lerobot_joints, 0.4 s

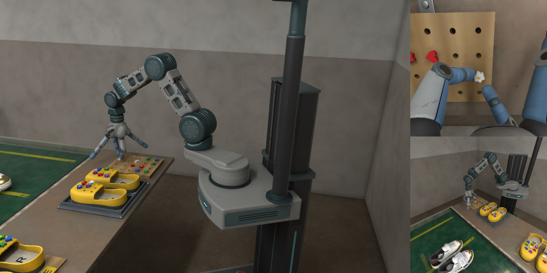R joints 58 -15 31 100 0 49 31, 444 -415 31, 0 1 -100, 27 -96 -1, 24, tips 0 -22 157, 124 0 138, 0 21 157, -124 0 138. Torso joints 536. Base. Camera 451 1114 722, -24 -90 -37, -97 25 2
{"j1.pos": 57.7, "j2.pos": -14.7, "j3.pos": 30.8, "j4.pos": 100.3, "j5.pos": -0.2, "j6.pos": 49.2, "j7.pos": 31.3, "grip.pos": 15, "thumb_x.pos": 0.0, "thumb_y.pos": -21.7, "thumb_z.pos": 157.3, "index_x.pos": 123.7, "index_y.pos": 0.0, "index_z.pos": 138.5, "middle_x.pos": 0.0, "middle_y.pos": 21.5, "middle_z.pos": 157.3, "ring_x.pos": -123.7, "ring_y.pos": 0.0, "ring_z.pos": 138.4, "t1.pos": 536.4, "forward.pos": 0.0, "left.pos": 0.0, "turn_left.pos": 0.0}

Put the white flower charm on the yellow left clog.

{"j1.pos": 57.7, "j2.pos": -14.8, "j3.pos": 30.9, "j4.pos": 100.8, "j5.pos": 0.0, "j6.pos": 48.4, "j7.pos": 31.2, "grip.pos": 15, "thumb_x.pos": 0.0, "thumb_y.pos": -21.1, "thumb_z.pos": 157.2, "index_x.pos": 124.1, "index_y.pos": 0.0, "index_z.pos": 138.2, "middle_x.pos": 0.0, "middle_y.pos": 21.2, "middle_z.pos": 157.2, "ring_x.pos": -123.9, "ring_y.pos": 0.0, "ring_z.pos": 138.2, "t1.pos": 536.4, "forward.pos": 0.0, "left.pos": 0.0, "turn_left.pos": 0.0}
